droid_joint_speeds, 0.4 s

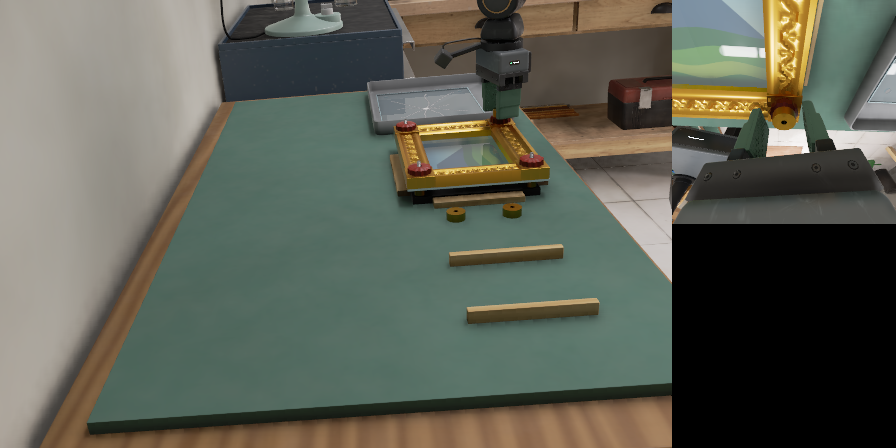R joints 10 16 110 0 54 139, 468 -71 87, 0 0 -100, 51 -86 0, 44. Torso joints 431. Base. Camera 359 1165 448, 30 -86 -42, -95 -29 -8

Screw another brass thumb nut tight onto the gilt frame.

[0.00, -0.05, -0.07, 0.00, 0.11, -0.14, 0.54, 0.000, 0.000, 0.000, 0.000]
